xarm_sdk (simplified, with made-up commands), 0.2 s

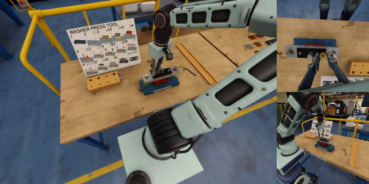R 366 -129 149, 0 1 -100, -30 95 1, 25. Base. Camera -15 112 625, 50 -18 -85, -34 -94 0
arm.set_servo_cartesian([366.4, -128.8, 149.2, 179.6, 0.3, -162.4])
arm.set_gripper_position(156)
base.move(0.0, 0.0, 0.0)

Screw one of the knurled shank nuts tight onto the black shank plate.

arm.set_servo_cartesian([367.7, -128.3, 148.2, 179.2, 0.1, -181.6])
arm.set_gripper_position(101)
base.move(0.0, -0.2, 0.0)
